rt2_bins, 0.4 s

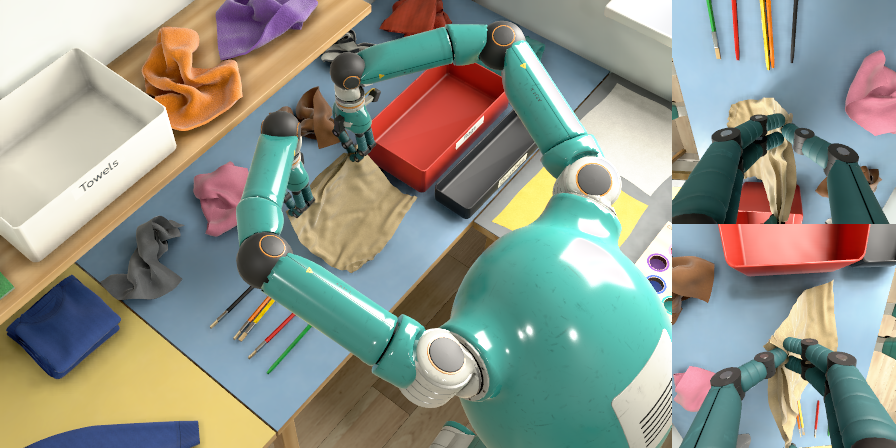R 570 -135 160, -4 1 -100, -100 1 4, 0, tips 0 -6 143, 12 7 145, -12 7 145. L 573 58 164, -2 -1 -100, 100 0 -2, 0, tips 0 6 143, 12 -7 145, -12 -7 145. Base. Camera -223 768 1614, 39 -41 -82, -76 -65 -4

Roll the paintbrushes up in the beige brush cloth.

0 137 126 157 128 128 128 255 128 128 128 128 128 128 128 128 128 136 126 158 128 128 128 254 128 128 128 128 128 128 128 128 128 128 128 128
